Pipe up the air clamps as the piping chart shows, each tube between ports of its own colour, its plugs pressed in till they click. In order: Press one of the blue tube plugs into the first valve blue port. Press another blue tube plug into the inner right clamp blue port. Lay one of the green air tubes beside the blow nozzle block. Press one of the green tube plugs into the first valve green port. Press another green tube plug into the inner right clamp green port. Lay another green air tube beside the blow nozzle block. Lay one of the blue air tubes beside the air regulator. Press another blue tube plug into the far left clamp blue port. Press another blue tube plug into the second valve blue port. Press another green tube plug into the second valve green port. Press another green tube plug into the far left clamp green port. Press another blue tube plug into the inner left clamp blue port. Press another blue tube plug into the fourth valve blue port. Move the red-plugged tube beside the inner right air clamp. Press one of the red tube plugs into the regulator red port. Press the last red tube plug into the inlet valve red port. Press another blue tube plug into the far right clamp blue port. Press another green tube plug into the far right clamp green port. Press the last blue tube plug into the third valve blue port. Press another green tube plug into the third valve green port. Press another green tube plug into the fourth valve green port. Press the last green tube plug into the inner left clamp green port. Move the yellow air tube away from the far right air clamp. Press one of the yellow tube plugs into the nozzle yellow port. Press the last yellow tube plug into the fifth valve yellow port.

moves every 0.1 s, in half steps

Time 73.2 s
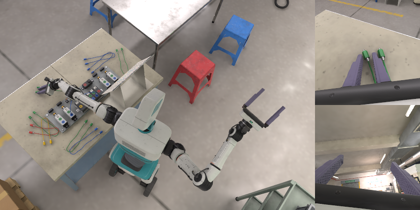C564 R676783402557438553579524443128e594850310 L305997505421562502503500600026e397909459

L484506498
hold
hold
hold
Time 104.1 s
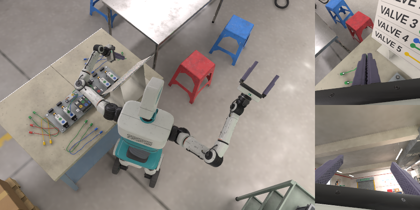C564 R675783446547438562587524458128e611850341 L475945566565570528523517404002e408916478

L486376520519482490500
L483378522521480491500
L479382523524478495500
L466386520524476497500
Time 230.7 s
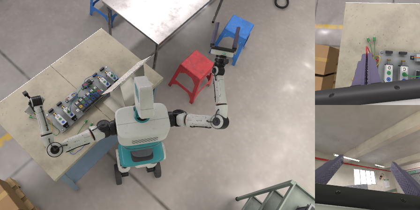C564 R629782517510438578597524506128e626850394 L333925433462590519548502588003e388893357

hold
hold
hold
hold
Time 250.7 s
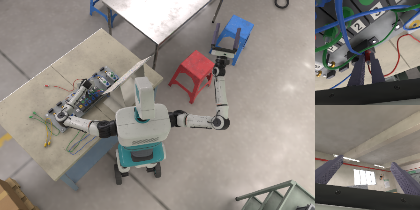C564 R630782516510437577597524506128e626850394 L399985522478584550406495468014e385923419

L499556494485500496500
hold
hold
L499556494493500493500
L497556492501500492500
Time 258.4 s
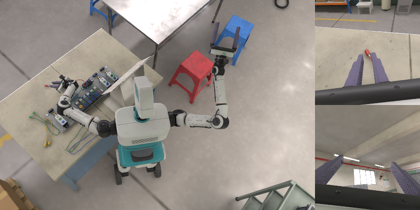C564 R629782517510438578597524506128e626850394 L334984515422556528534500594022e387907431

Le508472519
Le508476517
hold
hold
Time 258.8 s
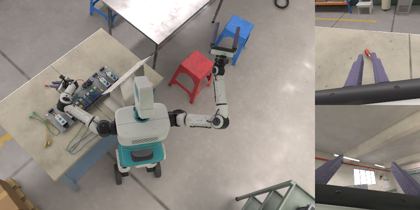C564 R629783517510438578597524506128e626850394 L334984515422556528534500594022e388903435

hold
L477516509500496500511e507526509
L456534518500492500500e519554522
L450542518500492500500e526562531
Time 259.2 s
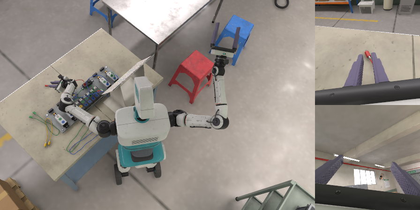C564 R629782517510438578597524506128e626850394 L329987517421556526531500595024e390909437

L453538514500492500500e535550536
L459532513500492500500
L467526514500494502500
L479524509
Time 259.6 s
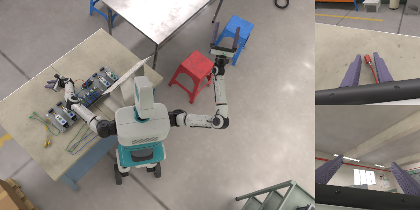C564 R629782517510438578597524506128e626849394 L320994520420556521525500597033e399919445

L490522501
L498514500502500500500
L500508502
hold
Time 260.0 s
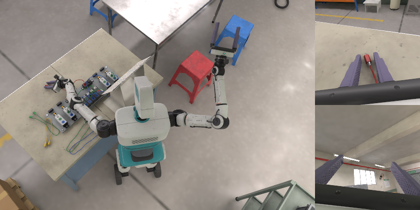C564 R629782517510438577597524506128e626849394 L319997520419556521525500597033e402923447

hold
hold
hold
L502502500
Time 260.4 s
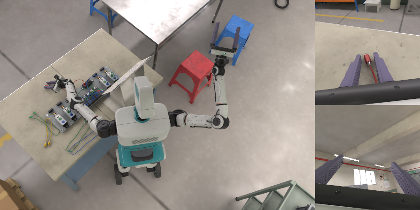C564 R629783517510438577597524506128e626850394 L319997520419555521525500597033e402924447

L504498500
L504502500
L502504500
hold
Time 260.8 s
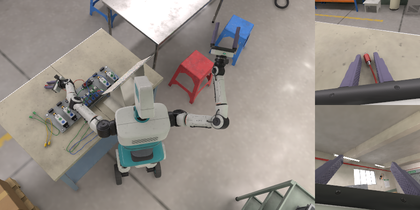C564 R629783517510438578597524506128e626850394 L319997520419555521525500597033e401923447

L502506500
hold
hold
L502506500500500498467
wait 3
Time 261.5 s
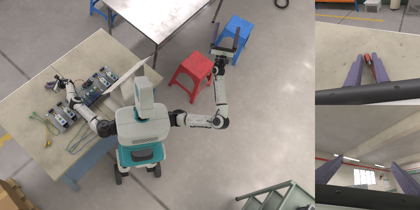C564 R629782517510438577597524506128e626850394 L320997520419555521525500597016e402923447

hold
hold
hold
hold
L500490502500500498500
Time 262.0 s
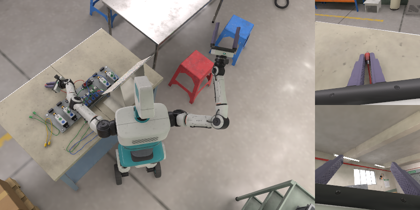C564 R629782517510438577597524506128e626850394 L320997520419555521525500597014e402923447

L500462502500498496500
L506432497497492488500
L526418495491486477500
L545412492488486469500
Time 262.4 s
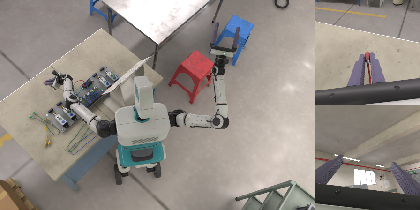C564 R629782517510438577597524506128e626849394 L322985520424563515520500598014e396913445

L564408492486490467500
Re498500500 L577408490486494467500e489430493
L587416487488496467500
L597430486488498467500
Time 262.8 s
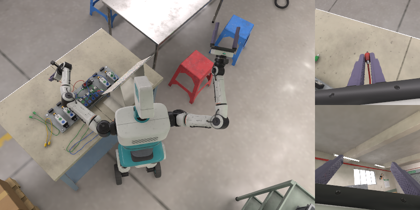C564 R629783517510438578597524506128e626849394 L338965518441580505516505599014e393898442

L609448485486500467500
L617464486486502469500
L621476485486504469500e506474501
L625486483488504471500
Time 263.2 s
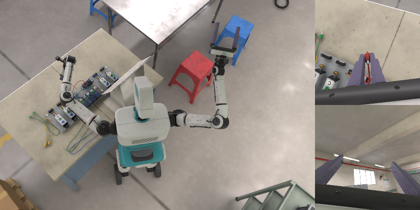C564 R629783518510438578597524506128e626850394 L363957515461592498519510598014e393892441

L627494482488506471500
L627502484486506469500
L627506484484506470500
L625508485484508468500
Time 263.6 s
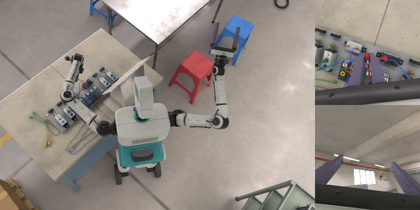C564 R629782517510438578597524506128e626850394 L390956511481598491527514595014e395891443

L619510485486510465500e515506520
L613514486485512460500e517510522
L607518485484512454500
L595524486486512449500
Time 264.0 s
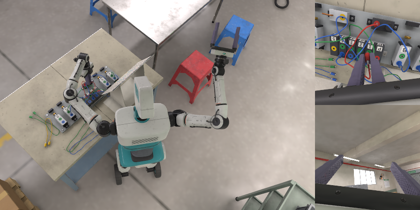C564 R629783517510438578597524506128e626850394 L415959508508598480539515591014e398894447

L577530490489512447500
L554540493494508448500
L528550497496504454500
L508554499500502468500
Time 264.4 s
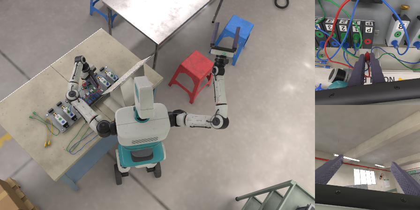C564 R629782517510438578597523506128e626850394 L427967506542586473549504587014e400905450

L500550500500502486500
L500536500
L500518500
hold
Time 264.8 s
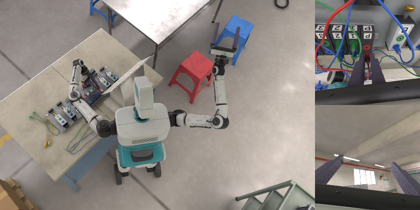C564 R629783518510438578597524506128e626850394 L428975507548583472550500587014e402910451

L498502500500498500500
hold
L500500500
hold
L502506500
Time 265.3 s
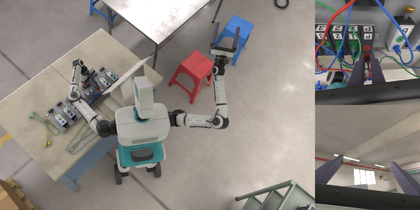C564 R629782518510438578597524506128e626850394 L427975507548584473549500587014e402910451

L502516500
L502522500e504506503
L502522500e504502503
L500518498
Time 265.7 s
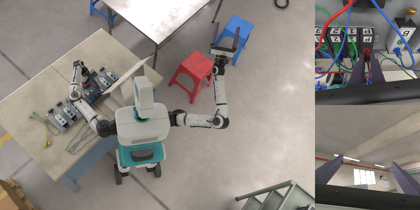C564 R629782518510438577597524506128e626849394 L428978507548583473549500587014e403911451

L498516498502500502500
L496516499
hold
hold
